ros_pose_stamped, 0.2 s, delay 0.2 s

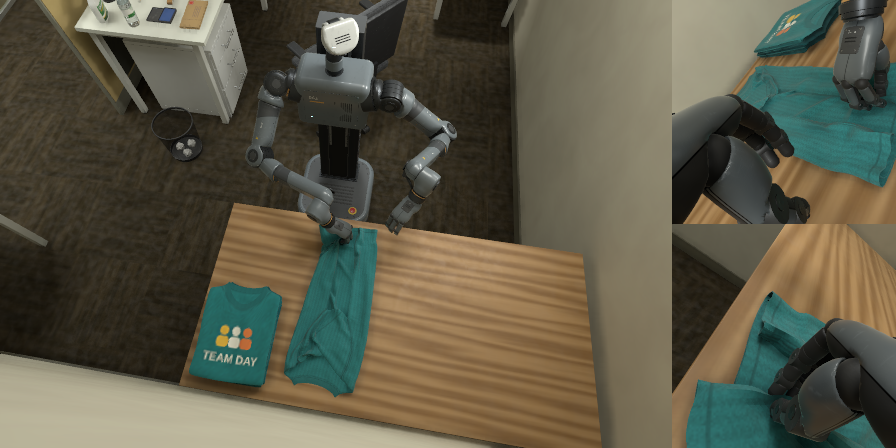R 522 112 24, -1 -4 -100, 14 99 -4, 0, tips 15 40 122, 24 54 124, 6 58 124, -13 56 122. L 494 316 165, 7 -6 -100, -84 54 -9, 41, tips 17 -18 124, 26 -75 125, 6 -76 125, -15 -76 121. Base. Camera 1164 199 1557, -41 -7 -91, -17 99 0
right_pose: {position: {x: 0.5221, y: 0.1125, z: 0.0245}, orientation: {x: -0.071, y: -0.997, z: 0.020, w: 0.002}}
right_gripper: {position: 0.0000}
right_thumb: {thumb_x: 0.0152, thumb_y: 0.0395, thumb_z: 0.1224}
right_index: {index_x: 0.0241, index_y: 0.0544, index_z: 0.1244}
right_middle: {middle_x: 0.0056, middle_y: 0.0575, middle_z: 0.1242}
right_ring: {ring_x: -0.0134, ring_y: 0.0565, ring_z: 0.1218}
left_pose: {position: {x: 0.4941, y: 0.3163, z: 0.1648}, orientation: {x: -0.480, y: 0.876, z: -0.042, w: 0.019}}
left_gripper: {position: 0.0413}
left_thumb: {thumb_x: 0.0169, thumb_y: -0.0177, thumb_z: 0.1236}
left_index: {index_x: 0.0261, index_y: -0.0754, index_z: 0.1246}
left_middle: {middle_x: 0.0056, middle_y: -0.0756, middle_z: 0.1247}
left_ring: {ring_x: -0.0152, ring_y: -0.0756, ring_z: 0.1207}
base: {forward: 0.0000, left: 0.0000, turn_left: 0.000}

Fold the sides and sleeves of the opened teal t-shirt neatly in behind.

right_pose: {position: {x: 0.5226, y: 0.1138, z: 0.0243}, orientation: {x: -0.071, y: -0.997, z: 0.020, w: 0.002}}
right_gripper: {position: 0.0344}
right_thumb: {thumb_x: 0.0167, thumb_y: 0.0213, thumb_z: 0.1234}
right_index: {index_x: 0.0259, index_y: 0.0720, index_z: 0.1248}
right_middle: {middle_x: 0.0056, middle_y: 0.0724, middle_z: 0.1244}
right_ring: {ring_x: -0.0153, ring_y: 0.0724, ring_z: 0.1205}
left_gripper: {position: 0.0411}
left_thumb: {thumb_x: 0.0170, thumb_y: -0.0182, thumb_z: 0.1236}
left_index: {index_x: 0.0260, index_y: -0.0746, index_z: 0.1246}
left_middle: {middle_x: 0.0056, middle_y: -0.0756, middle_z: 0.1246}
left_ring: {ring_x: -0.0151, ring_y: -0.0749, ring_z: 0.1207}
